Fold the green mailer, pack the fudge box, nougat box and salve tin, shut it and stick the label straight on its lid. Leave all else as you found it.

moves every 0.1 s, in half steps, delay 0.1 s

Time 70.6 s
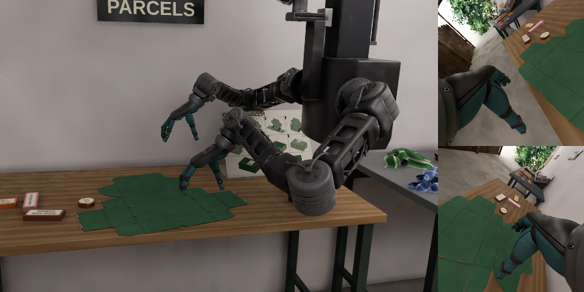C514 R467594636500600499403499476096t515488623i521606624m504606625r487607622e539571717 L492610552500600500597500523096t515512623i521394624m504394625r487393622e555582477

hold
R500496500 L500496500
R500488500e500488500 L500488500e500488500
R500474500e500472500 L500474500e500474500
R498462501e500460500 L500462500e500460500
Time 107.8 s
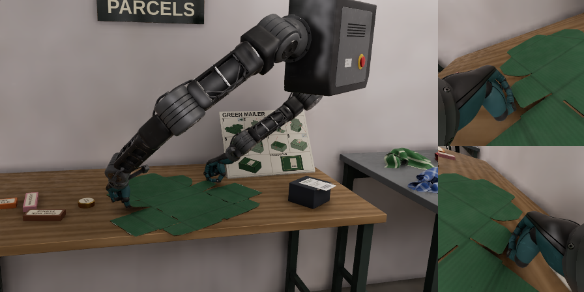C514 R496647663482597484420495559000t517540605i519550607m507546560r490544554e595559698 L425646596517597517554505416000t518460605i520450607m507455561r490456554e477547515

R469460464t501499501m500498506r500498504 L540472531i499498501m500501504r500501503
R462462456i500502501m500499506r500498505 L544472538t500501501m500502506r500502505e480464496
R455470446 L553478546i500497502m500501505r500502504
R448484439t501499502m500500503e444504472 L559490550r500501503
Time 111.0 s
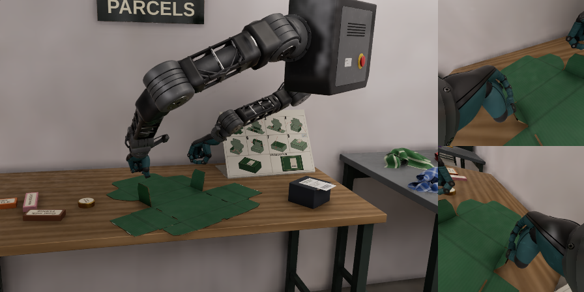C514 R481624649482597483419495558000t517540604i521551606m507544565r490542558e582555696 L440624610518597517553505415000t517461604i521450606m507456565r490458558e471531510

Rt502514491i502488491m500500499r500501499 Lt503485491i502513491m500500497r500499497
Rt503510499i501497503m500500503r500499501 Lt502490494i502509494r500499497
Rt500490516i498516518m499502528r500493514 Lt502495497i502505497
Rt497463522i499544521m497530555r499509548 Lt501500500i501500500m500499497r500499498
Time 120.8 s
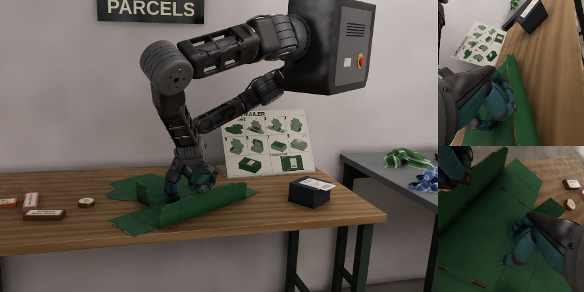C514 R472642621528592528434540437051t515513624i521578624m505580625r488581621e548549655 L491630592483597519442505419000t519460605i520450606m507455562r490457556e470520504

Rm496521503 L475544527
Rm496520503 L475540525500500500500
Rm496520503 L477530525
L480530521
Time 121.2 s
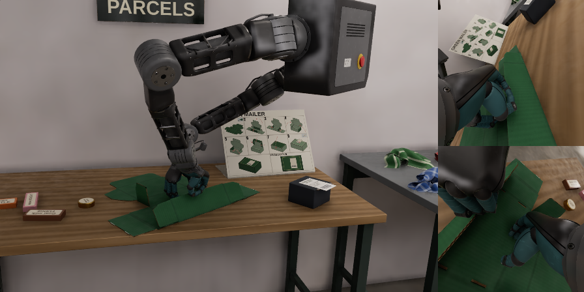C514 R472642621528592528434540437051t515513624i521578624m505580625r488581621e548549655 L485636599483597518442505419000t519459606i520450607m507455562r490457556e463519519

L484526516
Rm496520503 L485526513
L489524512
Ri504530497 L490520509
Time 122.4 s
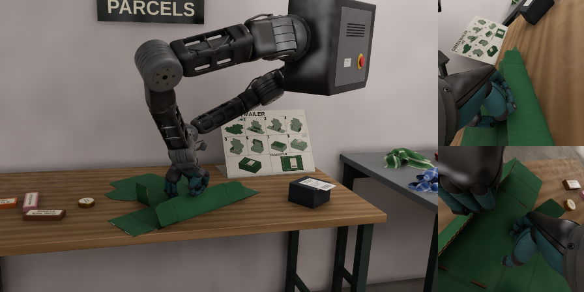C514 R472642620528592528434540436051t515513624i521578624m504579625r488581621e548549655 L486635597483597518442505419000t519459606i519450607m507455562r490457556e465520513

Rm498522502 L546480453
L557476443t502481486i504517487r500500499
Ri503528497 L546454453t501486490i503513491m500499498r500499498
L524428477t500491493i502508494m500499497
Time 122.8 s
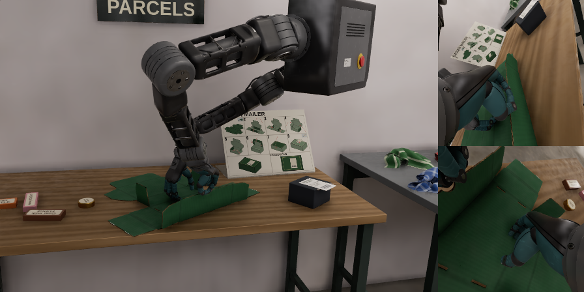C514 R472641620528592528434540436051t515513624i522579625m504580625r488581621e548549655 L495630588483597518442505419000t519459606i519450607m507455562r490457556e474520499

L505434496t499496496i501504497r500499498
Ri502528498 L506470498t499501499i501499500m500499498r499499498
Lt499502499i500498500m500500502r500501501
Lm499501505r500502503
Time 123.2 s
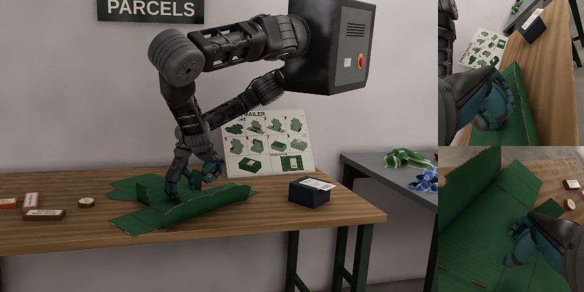C514 R472642620528592528434540437051t515513624i522579625m504580625r488581621e548549655 L497618585482597518442505419000t518460605i520450606m507454559r490456554e478513491

Lt500499499i500500499m499502507r500502505
Rm498522502 Lt501491495i502508495r500501504
Lt503484489i504515489
Ri501528497 L504504494t503483488i504515488m500500499r500499499
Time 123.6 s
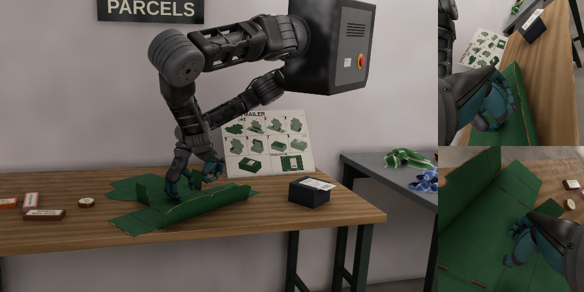C514 R472641620528592528434540436051t515513624i521579625m504580625r488581621e548549655 L497619586483597518442505419000t518460604i519449606m506456566r490458558e478513492

Lt502487492i503511493m500500497r500499497
Lt501492495i502507496
Rm498523502 Lt500497498i501503499m500500497r500499498
Lt500502500i500498501m500499497r500499498
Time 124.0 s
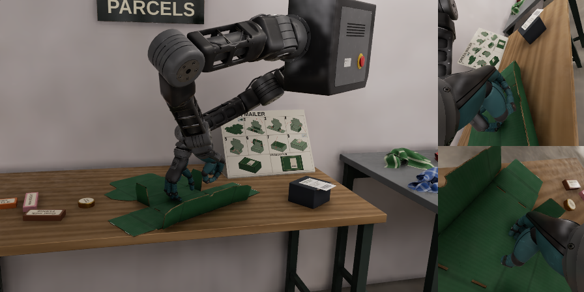C514 R472641620528592528434540436051t515513624i521579625m504580625r488581621e548549655 L497619585483597518442505419000t518460604i520450606m506456563r490457556e478514492

Ri501528498 Lt500502501i500497502r500499498
Lt500505505i498489510m500502505r500501500
Lt500522517i498472520m499502529r500508514
Rm499523502 Lt498541520i500454517m498479556r499496550
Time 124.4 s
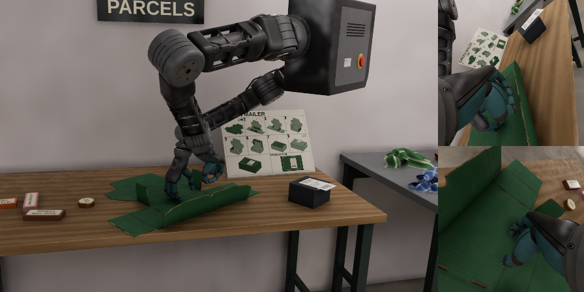C514 R472641620528592528434540436051t515513624i521579625m504580625r488581621e548549655 L497619585483597518442505419000t518464608i519443613m506457564r490457555e478514492

Lt497542513i503458507m498444556r498459566
Lt498529501m499444535r498431551
Lt499515496i502489497r499439519
Lm500483500r500469500
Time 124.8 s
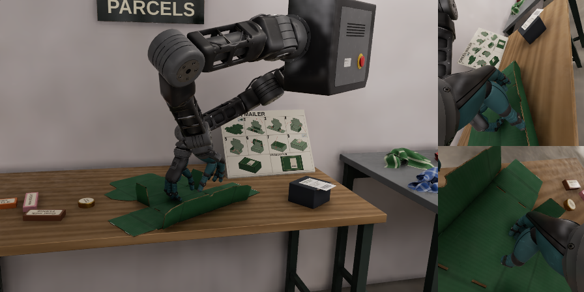C514 R472641620528592528434540436051t515513624i521579625m504580625r488581621e548549655 L497619585483597518442505419092t515509624i521396625m504408626r488413624e478514492

Lt500503499m500489499r500490498
Lt500501500m500492500
Rm499524501 Li500501500m500496500
R522530503 L503502495499496498500t500487502i500507502m500509500r500506500
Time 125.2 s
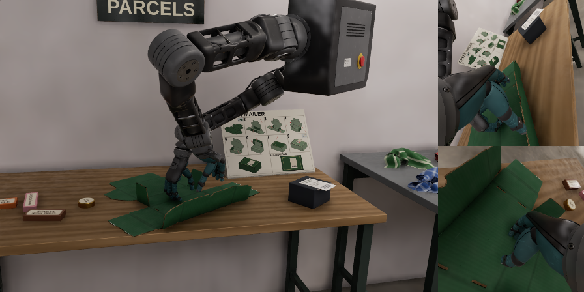C514 R472641620528592528434540436051t515513624i521579625m504580625r488581621e548549655 L497619585483597518442505419096t515513623i521393624m504394625r488394622e478514492

R518504504i500528497m500524501 L503500495500484494500t500483502i500514502m500512500r500511500
R516476503 L501500497500474487500i500516501m500512500r500511500
R508452499504504494500m500518501 L499500498499468485500t500489500m500512500r500511500
R504434501503512497500t500501500i500502500m500505499r500505500e497474547 L494498500499468485500t500490500i500510500m500512500r500511500
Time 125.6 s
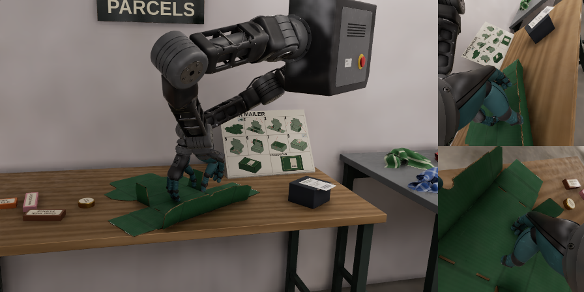C514 R474638621530591529434542437074t515513624i521604623m504600627r488581621e548549659 L498619585486598516453508412074t515497625i521409626m504406625r488405622e479514490

R516436511503532501500t501514499i500481504m500487499e513482570 L494498502499466485500t500489500i500511500m500512500r500511500
R535450518501552504500t500498500i500485503m500498499r500502500e535506575 L497500503499466485500t500489500i500511500m500512500r500511500
R544468519502562506500i500484501m500490499e550522568 L500502500499466485500t500496500i500506500m500506500
R544478519502566506500i500491499m500489499e551522557 L496500499499466485500t500491498i500504499m500503499r500507500
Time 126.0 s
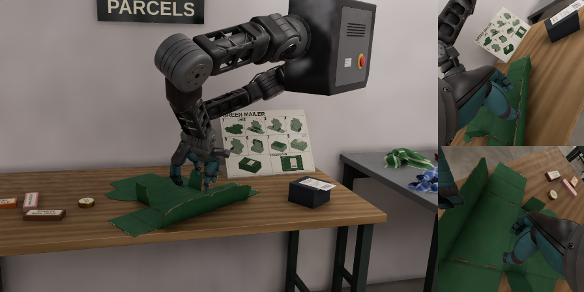C514 R479626623535591521419541457060t516518624i521590626m504596626r488585621e551547672 L497618585493599513477511403048t515485625i521421626m504421625r488419622e482516487

R543484522500566506500i500496500m500489499e546518550 L494500502499466485500t500498500i500504500m500504500r500505500
R545486521500566506500t500506500i500497500m501500500 L494500502499468485500t500497500r500504500
R547486520500564506500t501519498i500490500m501500500 L497502503502468487500t501490498i500508499m500505499
R548486518500564506500t500498500i500499500m500497500 L496502501500466487500t500499500i500501500m500501500
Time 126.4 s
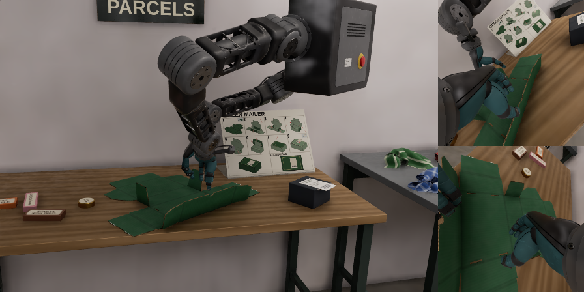C514 R488622627536593504407536499056t515514624i521584625m504588625r488584621e561551683 L496618586500599512501512401040t515481624i521426625m504426625r488425622e484517486

R548486518502564506500 L496500501499466485500
R549488515502566506500i500505500 L496500501499466485500
R547490510500566506500e541522510 L496500499499466485500
R551494506498564507500e540524506 L496500501499466485500t500501500
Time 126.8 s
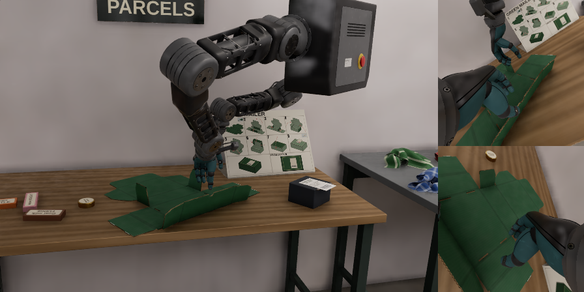C514 R497619630529595488415532542056t515511624i521583625m504583625r488584621e571556688 L496618586507599513527510404038t515479624i521426625m504426625r488425622e485518485

R553496501498564507500e542528499 L496502501500466487500t500501500
R555498494496564508500 L496504501500468487500
R556500490496564508500 L497508499499468485500
R556504486496564508500 L496516501500470487500
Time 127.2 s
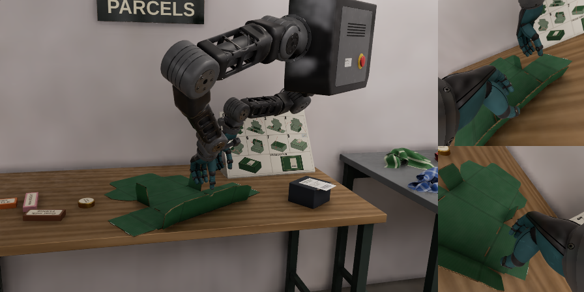C514 R508618629515595474441530575057t515510624i521583625m504583625r488584621e580562688 L495618586514598515549506413039t515480624i521426625m504426625r488425622e486519485

R559506480495564510500 L498530501501478491500
R561510474495564510500e549536469 L498540501501488496500
R561512469495564510500e547536463 L499544498499494498500
R558514466495562510500e549536458 L498540501t500495500i500505500m500505500r500506500
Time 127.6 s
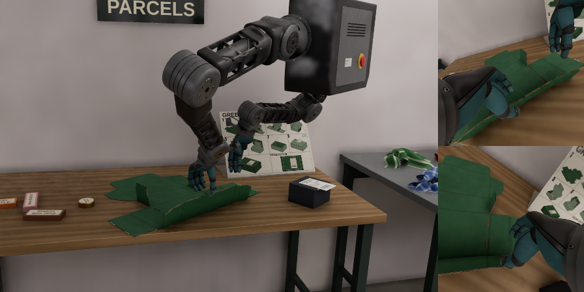C514 R519619625495594468479531593057t515510624i521583625m504583625r488584621e591570683 L495625586518597518561503421039t515480624i521426625m504426625r488425622e486524486

R560524465493560511500e556536454 L497536503
R555536469494554508500e555528456 L497530503i500505500m500505500r500506500
R536548482496536506500e540518468 L496526506t500496500i500505500m500505500r500506500
R515556493499518503500e522510482 L495520504t500496500i500505500m500505500r500506500
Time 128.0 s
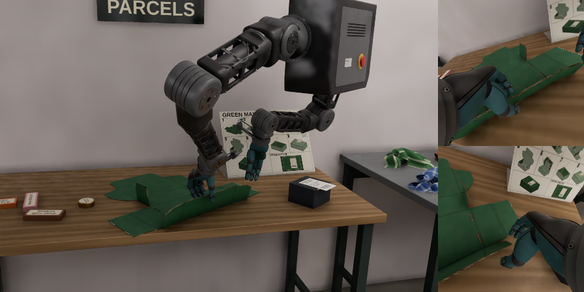C514 R530624619475592469515535593057t515510624i521583625m504583625r488584621e602577674 L494632587518597517562503421029t515476624i521432625m504431625r488431622e487530488

R503560501e510506492 L495514504i500505500m500505500r500506500
R502554499e506502494 Lt500496500i500505500m500505500r500506500
R501534497 L500502500t500496500i500505500m500505500r500506500
Lt500496500i500505500m500505500r500506500
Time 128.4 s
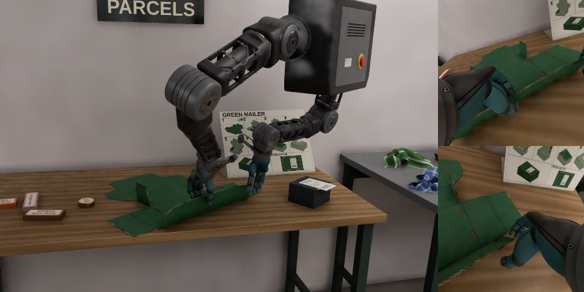C514 R531636618474592470519535592057t515510624i521583625m504583625r488584621e605578671 L493634587518597517562503421019t515471624i521438626m504438625r488439622e487532489

Lt500496500i500506500m500505500r500506500
Lt500496500i500506500m500505500r500506499
Lt500495500i500506500m500505500r500506499
Lt500495500i500506500m500505500
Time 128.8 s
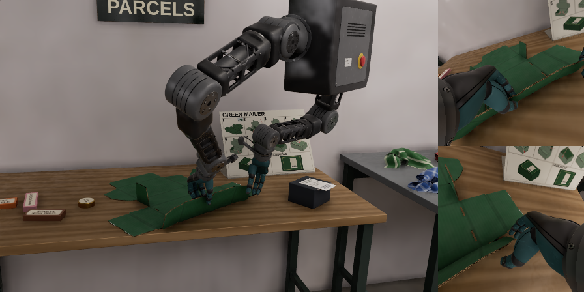C514 R531636618474592470518535592057t515510624i521583625m504583625r488584621e605578671 L494634587517597517562503421007t515467624i521444626m504444625r488446622e487532489

Lt500495500m500505500
Lt500498500i500503499m500500499r500504500
Lt501483493i499510495m500504497
Lt503469485i499517491m500507495r500504498
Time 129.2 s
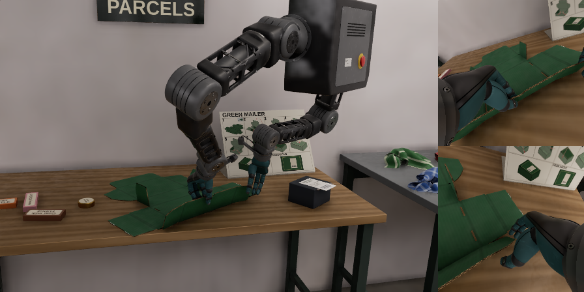C514 R531636618474592470518535592057t515510624i521583625m504583625r488584621e605578671 L493634588517597518562503421002t515465625i521448626m504447625r488450622e487532489

Lt505462479i499521489m501510495r501506497
Li499521488m501508496
Lt505464481i500523488m501509496
Lt505465481
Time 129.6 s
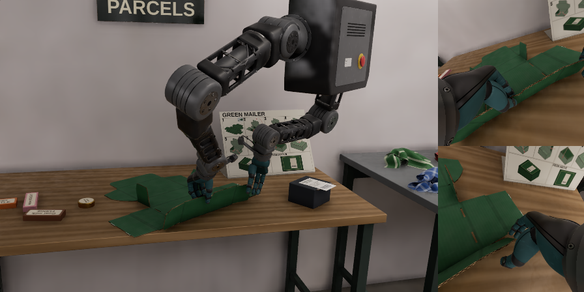C514 R531636618473592470518535592057t515510624i521583625m504583625r488584621e605578671 L493634588517597518562503421000t516461623i521449625m505449624r488451621e487532489

hold
L502504499
L502510499
L502514499
hold
R500500506
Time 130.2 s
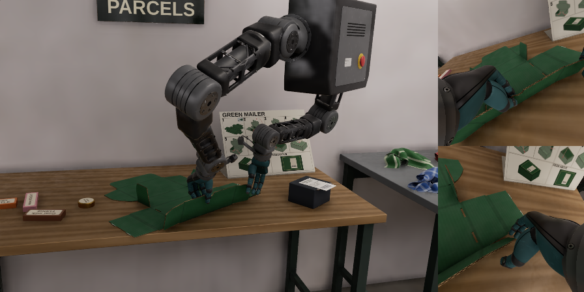C514 R531636618473592470518535592057t515510624i521583625m504583625r488584621e605578671 L493634588517597518561504421000t516462624i521449625m505450624r488451621e487532489

R494500519 L499512503
R485498532 L496512506
R482498540 L494512508
R482498540 L492512509
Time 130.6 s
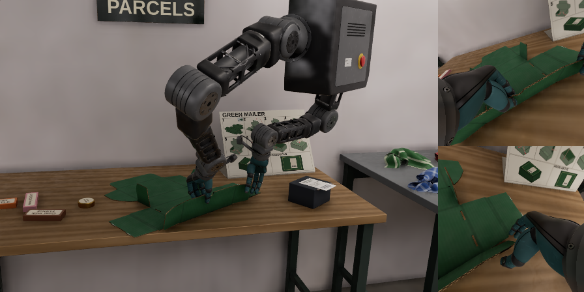C514 R529636621474592470518535592057t515510624i521583625m504583625r488584621e605577672 L493634588517597518561504421000t516462624i521450625m505450624r488452621e487532489

R481500538 L492512509
R475500538e488490521 L494512506
R468500536t500501500
R461500530
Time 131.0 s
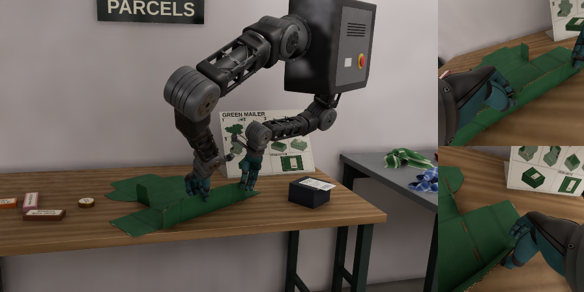C514 R525636629474592470518535592059t515509624i521583625m504583625r488584621e604576676 L491634590517597518561503421000t517461623i522449625m505450624r488452621e487533490

R458498518t501503500
R454500509t502503500
R451500497t503503500 Lt503466482r501505497
R451500485
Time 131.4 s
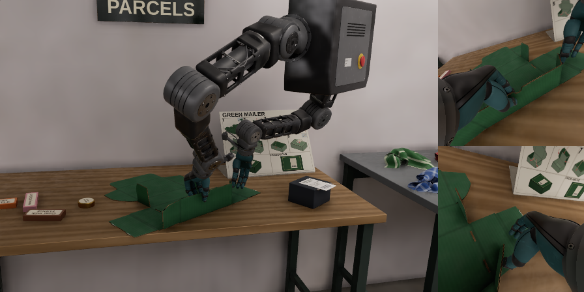C514 R516636633474592470518535592058t513510624i521583625m504583625r488584621e599575676 L491634590517597518561503421000t517461623i522449626m505450624r488452621e486533490

R455500473t504501500e454500475
R460500463e457498472
R470500455t503499500
R482500451t502498501
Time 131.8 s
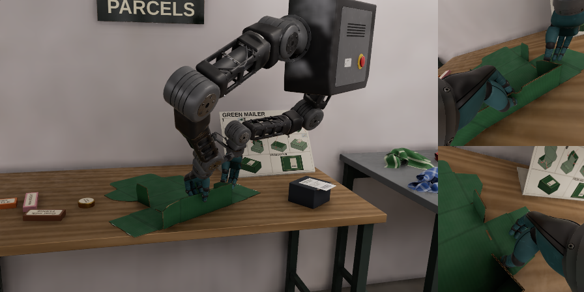C514 R506636628474592470518535592054t516513624i521583625m504583625r488584621e589575670 L491634590517597518561503421000t517461623i522449626m505450624r488452621e486533490

R494500456t501497501
R500500462
R505502471t499497500 L502512499
R508502479
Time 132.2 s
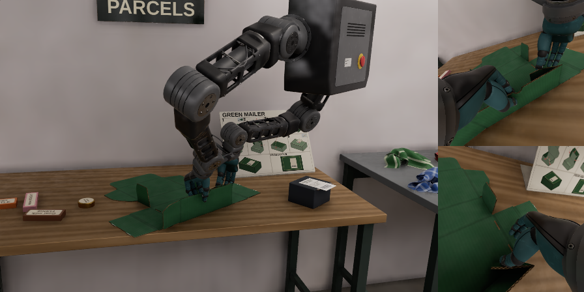C514 R503636620474592470518535592056t517512625i521583625m504583625r488584621e585576663 L491634590517597518561503421000t517461623i522449626m505450624r488452621e487533490

hold
R504500505t498499499 Lt502466482m499509495
R502500533
R506498555e516494543
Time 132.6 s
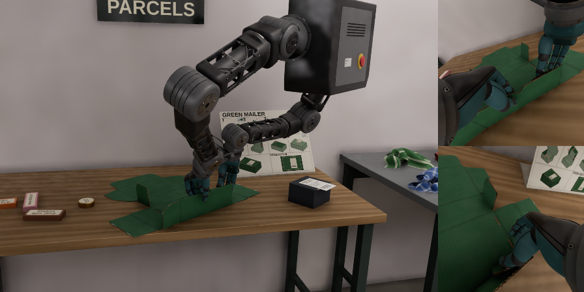C514 R504636617474592470518535592058t517510625i521583625m504583625r488584621e585576662 L491634590518597518561503421000t517461623i522449626m505450624r488452621e486533490

R519494563t498500500e526494553 Lm502508496
R530488560
R541486554t500501500
R538486544
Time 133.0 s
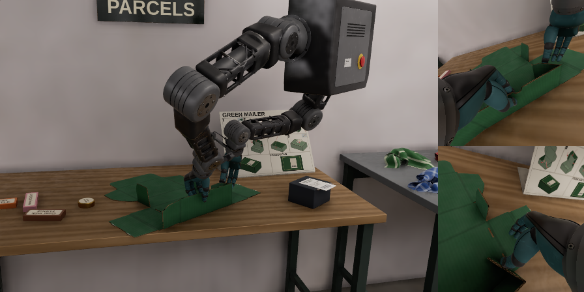C514 R507635629473592470518535592058t515510624i521583625m504583625r488584621e590575671 L491634590518597518561503421000t517461623i522449626m504450624r488452621e486533490

R523492526
R509498508 Lt501467483m501509495
hold
hold
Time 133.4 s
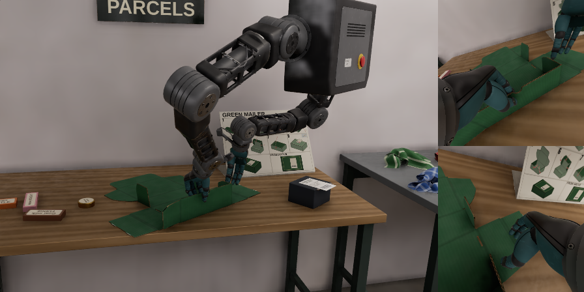C514 R512633635473592470518535592057t515511624i521583625m504583625r488584621e596574676 L491634590518597518561503421000t517461623i522449626m504450624r488452621e486533490

hold
hold
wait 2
R532486521497506505500t500502500i500499500r500497500
R563470542494514508500t500508500i500496500m500498500e570488546
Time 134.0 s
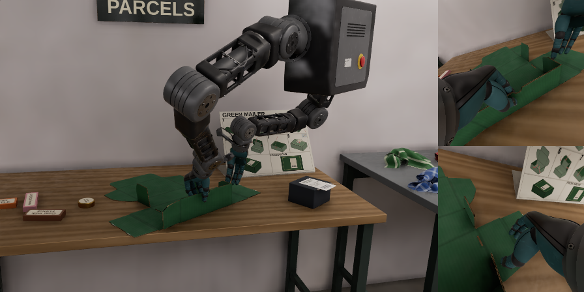C514 R512633635474592470518535592057t515511624i521583625m504583625r488584621e596574676 L491634590518597518561503421000t517461623i522449626m505450624r488452621e486533490

R582464557494520508500t500502500i500497500m500497500e588482555
R576466553494520508500t500508500i500495500e585478548 L504510499
R573474549492520507500t500498500i499500500 L504496499
R567482549487520504500i500501500 L504480499
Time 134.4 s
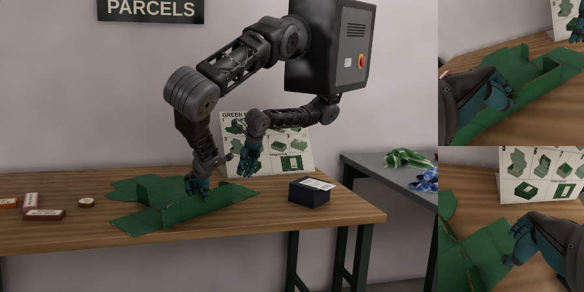C514 R526626644464589470527540588049t515515624i521580625m504581625r488581621e612571686 L491634590518597518561503421000t517461623i522449626m505450624r488452621e486533490

R551506538482522502500 L501464502
R529528524477522499500 L496458501
R515546512473520496500 L496458499
R507554508470516493500e513496500 L500462500
